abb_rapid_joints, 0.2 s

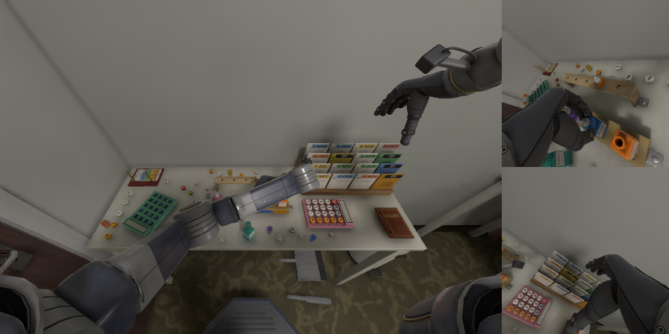R joints 68 92 -50 96 80 -96 24, 483 -344 434, 0 0 -100, 100 0 0, 96, tips 15 -12 123, 21 106 124, 4 106 125, -13 107 122, -28 104 102. L joints -23 55 -55 55 8 -110 111, 500 -64 96, 0 0 -100, -60 -80 0, 19, tips 15 -29 124, 23 -63 125, 6 -64 125, -10 -40 62, -21 -39 55. Torso joints 634. Base. Head 0 48. Camera 112 -3 694, 67 0 -74, 0 -100 0
T_ROB_R: MoveAbsJ [68.1,92.4,-49.9,95.7,79.6,-96.3,23.9], vmax, fine, tool0;
T_ROB_R: g_MoveTo 96.0;
T_ROB_R: Set_thumb [14.9,-12.0,123.1];
T_ROB_R: Set_index [21.1,105.6,124.2];
T_ROB_R: Set_middle [3.9,106.3,125.3];
T_ROB_R: Set_ring [-12.5,106.7,121.6];
T_ROB_R: Set_little [-28.1,104.4,102.2];
T_ROB_L: MoveAbsJ [-22.9,54.7,-54.8,55.4,7.8,-109.5,111.5], vmax, fine, tool0;
T_ROB_L: g_MoveTo 19.2;
T_ROB_L: Set_thumb [15.2,-29.2,123.6];
T_ROB_L: Set_index [23.2,-63.2,125.3];
T_ROB_L: Set_middle [6.4,-63.5,124.9];
T_ROB_L: Set_ring [-9.8,-40.2,61.6];
T_ROB_L: Set_little [-20.7,-39.3,55.5];
Set_torso [634.2];
Set_base [0.0,0.0,0.0];
Set_head [0.0,48.0];

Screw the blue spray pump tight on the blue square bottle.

T_ROB_R: MoveAbsJ [68.1,92.3,-50.0,95.7,79.5,-96.2,23.8], vmax, fine, tool0;
T_ROB_L: MoveAbsJ [-11.4,49.8,-63.4,71.3,6.3,-99.4,91.3], vmax, fine, tool0;
T_ROB_L: g_MoveTo 4.1;
T_ROB_L: Set_thumb [16.2,-41.0,120.7];
T_ROB_L: Set_index [22.8,-57.8,123.7];
T_ROB_L: Set_middle [6.4,-58.0,122.9];
T_ROB_L: Set_ring [-9.8,-40.2,58.7];
T_ROB_L: Set_little [-20.4,-39.4,54.3];
Set_torso [635.1];
Set_base [0.0,0.1,0.0];
Set_head [-0.1,48.0];
